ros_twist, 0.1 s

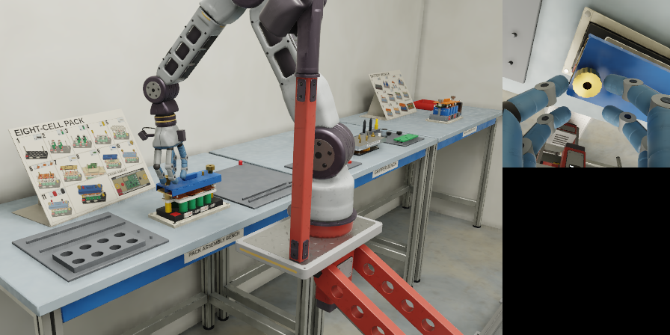R 681 138 998, -10 -4 -99, 42 -91 -1, 34, tips 19 -25 147, 18 25 147, -18 25 147, -18 -25 147. Base. Camera -374 989 1430, 64 -72 -29, -74 -67 1

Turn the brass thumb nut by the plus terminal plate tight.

twist: {linear: {x: 0.027, y: -0.027, z: 0.001}, angular: {x: 0.04, y: 0.02, z: 2.08}}
gripper: {position: 0.034}
thumb: {thumb_x: 0.000, thumb_y: 0.000, thumb_z: 0.000}
index: {index_x: 0.000, index_y: 0.000, index_z: 0.000}
middle: {middle_x: 0.000, middle_y: 0.000, middle_z: 0.000}
ring: {ring_x: 0.000, ring_y: 0.000, ring_z: 0.000}
cmd_vel: {linear: {x: 0.000, y: 0.000}, angular: {z: 0.00}}
